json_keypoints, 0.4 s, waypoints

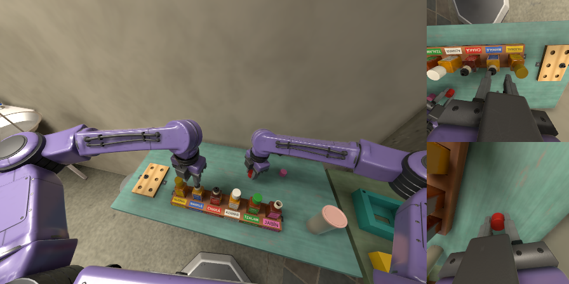R 482 -136 806, 1 0 -100, 89 45 1, 28. L 375 101 913, 0 0 -100, 35 94 0, 30. Base. Head 5 46. Camera 130 6 1361, 69 6 -72, 9 -100 0
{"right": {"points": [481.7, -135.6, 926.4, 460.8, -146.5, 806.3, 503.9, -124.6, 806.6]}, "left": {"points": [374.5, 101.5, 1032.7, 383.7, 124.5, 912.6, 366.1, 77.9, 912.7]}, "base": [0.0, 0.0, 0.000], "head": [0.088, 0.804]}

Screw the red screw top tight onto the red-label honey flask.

{"right": {"points": [459.1, -99.5, 965.4, 457.1, -118.4, 845.3, 461.4, -80.0, 845.4]}, "left": {"points": [406.6, 210.9, 1026.1, 415.7, 233.9, 906.1, 398.1, 187.3, 906.1]}, "base": [-0.1, 0.0, 0.000], "head": [0.090, 0.804]}
